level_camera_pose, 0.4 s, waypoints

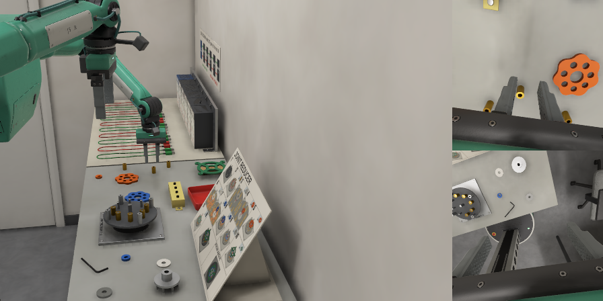R -269 333 1113, 0 100 0, 6 0 -100, 110. L -278 762 1832, 0 100 -1, -99 -1 -16, 30. Base. Camera 843, 0 37 93, 100 -1 0
R433583528500600500506500400110 L431691708500600499401499484030 B500500500

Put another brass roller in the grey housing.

L430696720500600499402499480030
